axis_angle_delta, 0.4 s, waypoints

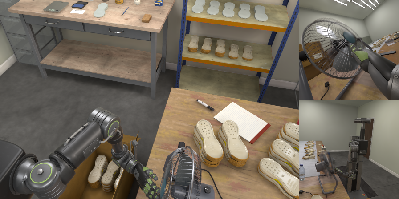R 326 -445 153, 17 -96 -21, -92 -23 33, 29, tips 53 94 69, 29 133 85, 8 145 85, -21 131 87, -41 113 77. Camera -190 -534 1110, 69 19 -70, 27 -96 0

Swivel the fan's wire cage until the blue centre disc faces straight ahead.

position: 0.3 -1.5 -1.9; rotation: -0.86 -0.34 0.37 5.3; gripper: 1.4; thumb: 0.0 0.0 0.1; index: 0.0 -0.1 0.0; middle: -0.9 -1.0 1.2; ring: 0.2 0.0 0.0; little: 0.0 -0.1 0.0
